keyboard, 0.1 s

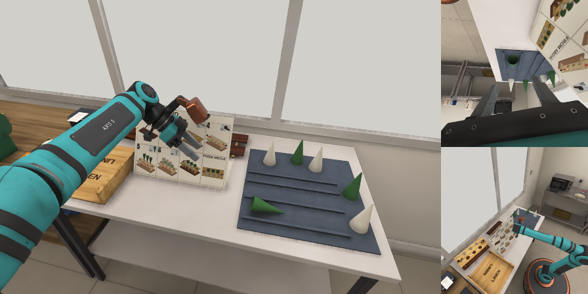R -77 459 576, 67 73 -11, -2 17 99, 68. Camera 700, 0 61 79, 100 -1 0

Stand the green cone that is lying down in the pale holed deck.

> d18 f15 s5 i1 e2 l2
